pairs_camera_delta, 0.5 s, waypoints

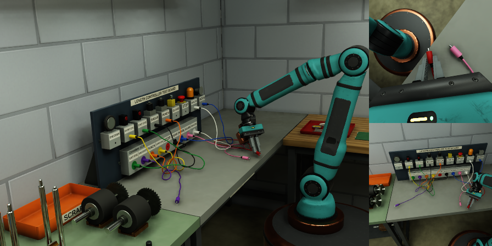R 346 130 1992, 22 95 -24, -94 13 -33, 14. Camera 668, -5 -97 -25

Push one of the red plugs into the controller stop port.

position x=+16 y=+16 z=-18 rotation rx=-0.1 ry=+0.0 rz=+0.0 grip=-14
